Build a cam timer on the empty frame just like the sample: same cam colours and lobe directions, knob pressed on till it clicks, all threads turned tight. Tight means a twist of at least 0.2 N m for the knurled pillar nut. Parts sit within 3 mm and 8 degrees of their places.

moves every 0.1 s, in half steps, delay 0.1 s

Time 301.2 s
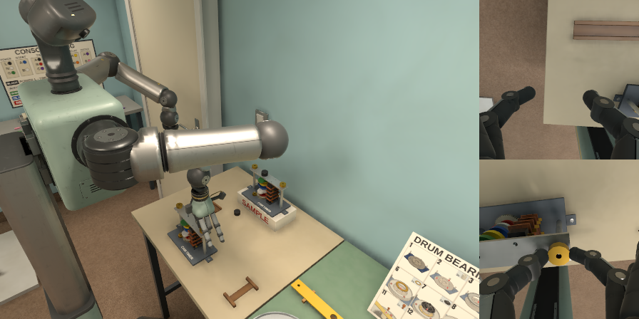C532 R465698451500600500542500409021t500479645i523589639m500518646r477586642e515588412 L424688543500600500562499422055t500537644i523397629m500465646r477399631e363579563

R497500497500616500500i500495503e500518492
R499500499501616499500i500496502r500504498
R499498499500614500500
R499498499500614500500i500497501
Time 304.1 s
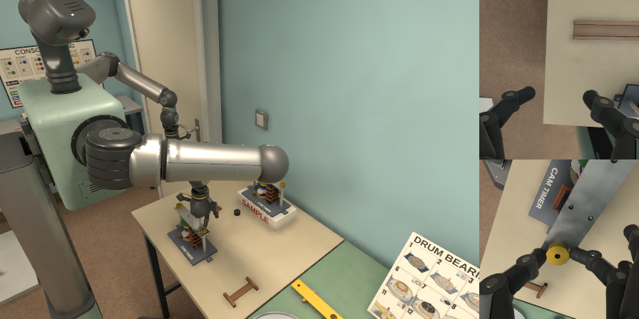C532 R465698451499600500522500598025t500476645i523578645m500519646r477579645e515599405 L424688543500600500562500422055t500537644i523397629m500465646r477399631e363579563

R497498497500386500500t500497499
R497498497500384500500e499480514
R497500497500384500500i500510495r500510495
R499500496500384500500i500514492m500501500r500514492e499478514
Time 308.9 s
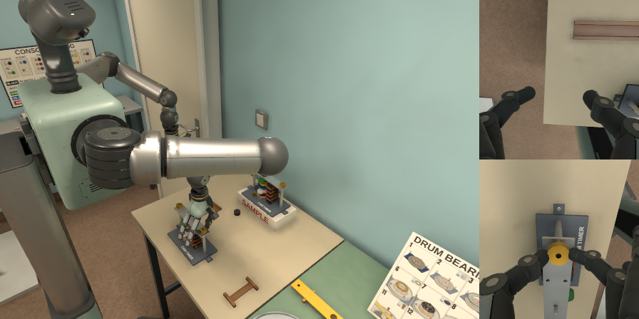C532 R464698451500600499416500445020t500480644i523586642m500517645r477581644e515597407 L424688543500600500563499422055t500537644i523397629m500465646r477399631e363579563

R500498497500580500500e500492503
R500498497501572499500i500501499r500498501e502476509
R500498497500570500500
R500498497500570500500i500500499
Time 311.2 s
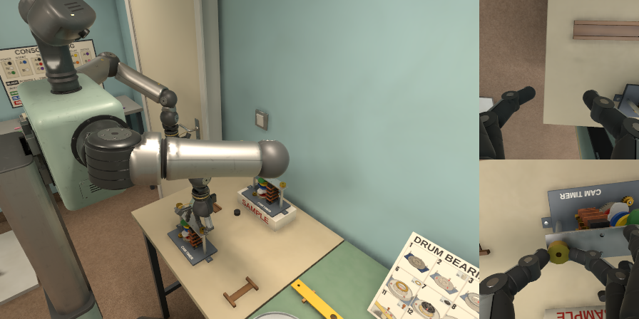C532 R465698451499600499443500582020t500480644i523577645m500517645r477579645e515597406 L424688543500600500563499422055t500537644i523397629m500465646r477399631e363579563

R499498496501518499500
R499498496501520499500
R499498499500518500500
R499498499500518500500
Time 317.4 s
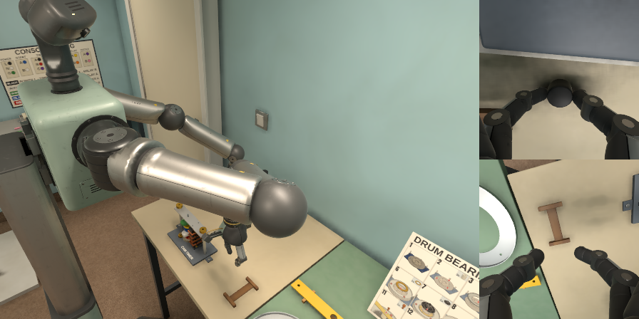C532 R494688410500600500450500587034t500473645i523602629m500525647r477602629e512584347 L495730509500600500562500422026t500523645i523397629m500479647r477400631e434614509

Lt500484493i500504503m500529486r500502501
Lt500475488i500507506m500540477r500505504
Li500506505m500538478r500506505
Lt500474488i500506505m500539479r500505503
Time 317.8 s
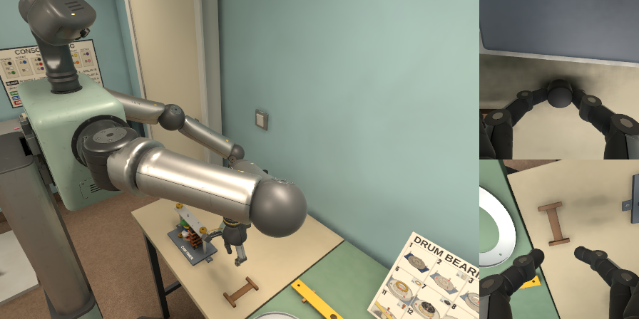C532 R494688410500600500450500587034t500473645i523602629m500525647r477602629e512584347 L495730509500600500562500422023t500522644i523402633m500481646r477406636e434614509

Li500506505m500539478r500503502
Li500507505r500502502
Lr500506503
Lr500504502
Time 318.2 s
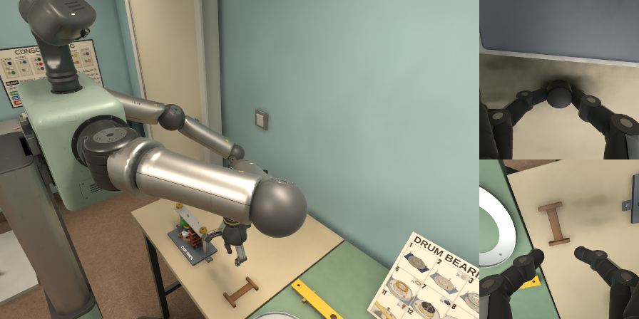C532 R494688410500600500450500587034t500473645i523602629m500525647r477602629e512584347 L495730509500600500562500422023t500522644i523409639m500481646r477409639e434614509

L496494501i500503502r500501500
L494474500
L496448498
L497422500
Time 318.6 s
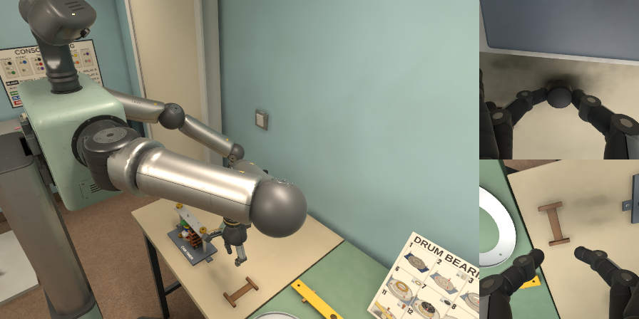C532 R494688410500600500450500587034t500473645i523602629m500525647r477602629e512584347 L495727509500600500562500422023t500522644i523412641m500481646r477417644e433610514

L496404501
L496396501
L493398495499498501500
L473426479499488501500
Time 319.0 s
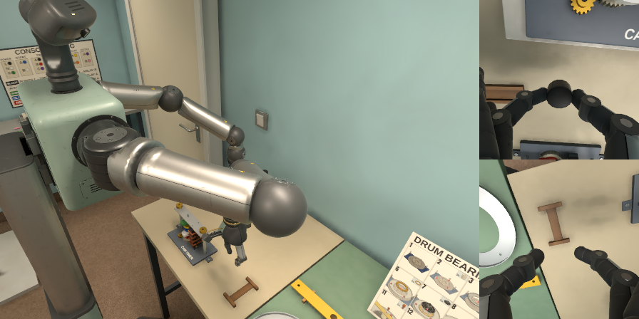C532 R494688410500600500450500587034t500473645i523602629m500525647r477602629e512584347 L495706509501600501563500422023t500522644i523413641m500481646r477417643e431595524

L451456461499476501500
L441476454500470500500
L442484455500466500500
L442488455499464501500
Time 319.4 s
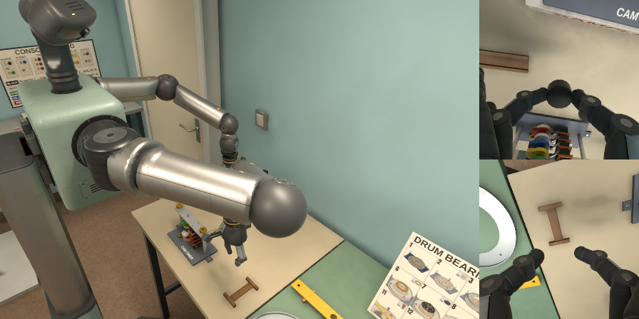C532 R494688410500600500450500587034t500473645i523602629m500525647r477602629e512584347 L485697501501600501576500435023t500522644i523413641m500481646r477417643e425593532

L448490458499464501500
L452492460500464500500e494502508
L454490461500464500500e497490506
L453488464499464501500e500488503
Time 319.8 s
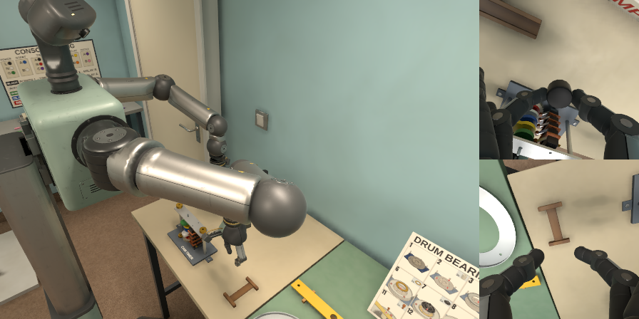C532 R494688410500600500450500587034t500473645i523602629m500525647r477602629e512584347 L476695493500600501589500455023t500522644i523413641m500481646r477417643e423594535

L452490463499464501500e500488500
L451492461499464501500e501486501
Re504498502 L451490461500464500500e501492499
L451490461500464500500e507488493
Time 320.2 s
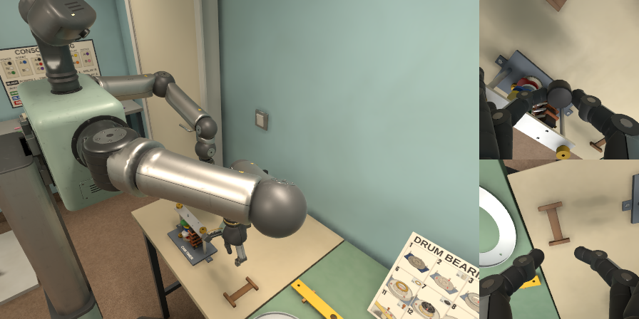C532 R494688410500600500450500587034t500473645i523602629m500525647r477602629e512584347 L465693483500600500599500484023t500522644i523413641m500481646r477417643e423591535

L448488458500464500500e510484491
L444488457499466501500e507492493
L444488454499466501500e512486489
L451494461500472500500e516488482
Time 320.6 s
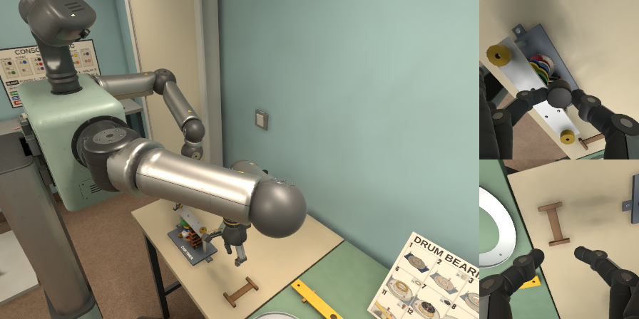C532 R494688410500600500450500587034t500473645i523602629m500525647r477602629e512584347 L453691474500600500599500511023t500522644i523413641m500481646r477417643e425587533

L462500470500482500500e512498486
L478500482e506504492
L490500495499498501500
hold
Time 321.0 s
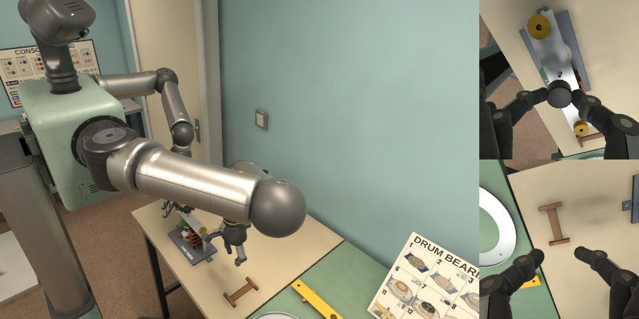C532 R494688410500600500450500587034t500473645i523602629m500525647r477602629e512584347 L447690469500600500597500522023t500522644i523413641m500481646r477417643e427587532

L497498500
L497498500
L497502508
L498508515
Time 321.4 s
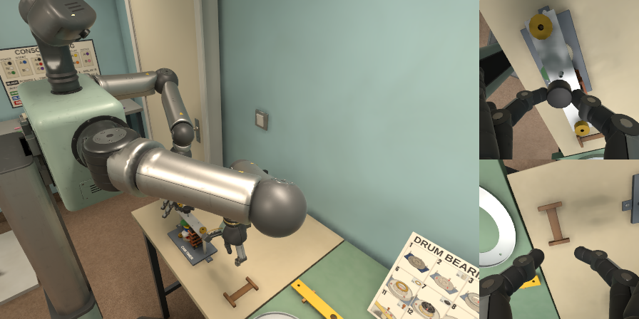C532 R494688410500600500450500587034t500473645i523602629m500525647r477602629e512584347 L447690469499600500597501523023t500522644i523413641m500481646r477417643e426587532

L498516513
L495522507
L497516503
hold
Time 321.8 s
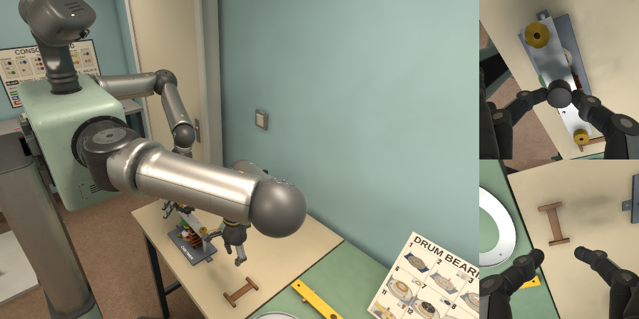C532 R494688410500600500450500587034t500473645i523602629m500525647r477602629e512584347 L447694471499600500597501523023t500522644i523413641m500481646r477417643e425590533

hold
hold
hold
L494502500
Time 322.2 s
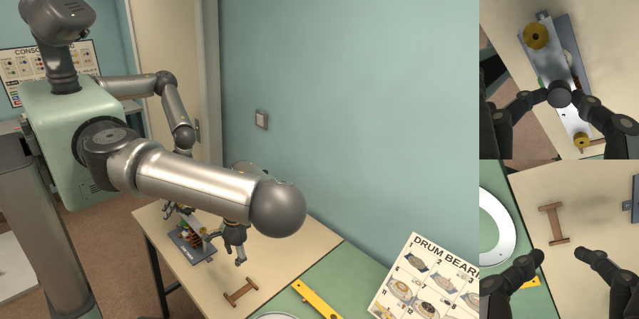C532 R494688410500600500450500587034t500473645i523602629m500525647r477602629e512584347 L447695471499600500597501523023t500522644i523413641m500481646r477417643e425590533

L494504500
L496506498
L497508500
L497508500
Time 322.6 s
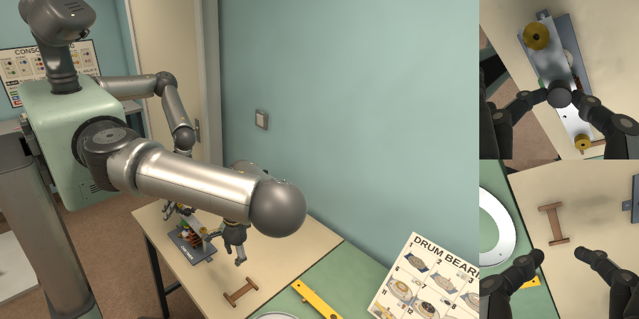C532 R494688410500600500450500587034t500473645i523602629m500525647r477602629e512584347 L447696471499600500597501523023t500522644i523413641m500481646r477417643e425591533

L497508500
L497510500
L497510500
hold
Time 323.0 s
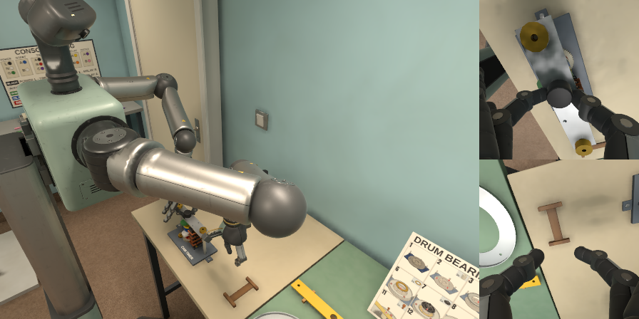C532 R494688410500600500450500587034t500473645i523602629m500525647r477602629e512584347 L447698471499600500597501523023t500522644i523413641m500481646r477417643e425592532

hold
L497502500
L497504500
L497504500m500538479
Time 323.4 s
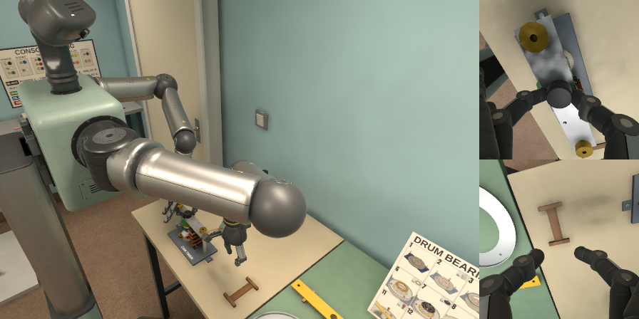C532 R494688410500600500450500587034t500473645i523602629m500525647r477602629e512584347 L447699471499600500597501523022t500521644i523413641m500481646r477417643e425593532

L497506500
L497508500
L497510500
hold
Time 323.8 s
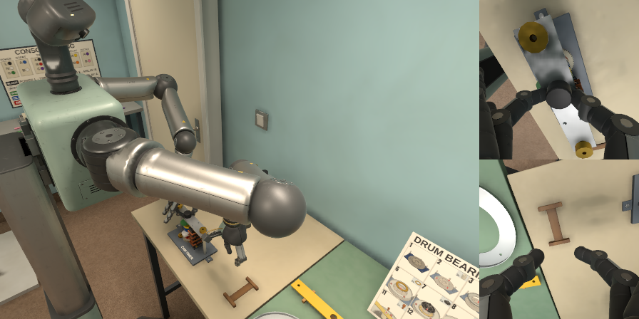C532 R494688410500600500450500587034t500473645i523602629m500525647r477602629e512584347 L447699471499600500597501523022t500521644i523413641m500481646r477417643e425593532

L497510500
hold
L497512500
L497512500
